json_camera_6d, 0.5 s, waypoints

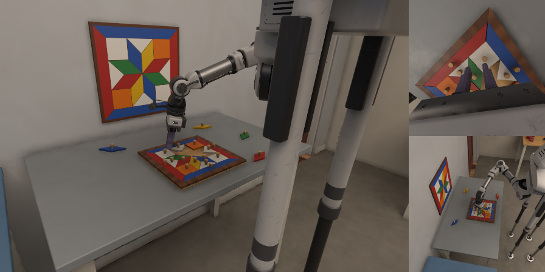R -134 31 917, -22 92 33, -19 -37 91, 26. Base. Camera 449, 3 -92 -38
{"arm": {"position": [-0.134, 0.031, 0.917], "rotation": [-0.957, -0.133, -0.258, -0.193, -0.372, 0.908], "gripper": 0.026}, "base": [0.000, 0.000, 0.000]}

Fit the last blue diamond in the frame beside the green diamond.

{"arm": {"position": [-0.330, 0.007, 0.966], "rotation": [-0.983, -0.006, -0.184, -0.168, -0.381, 0.909], "gripper": 0.026}, "base": [0.000, 0.000, 0.000]}
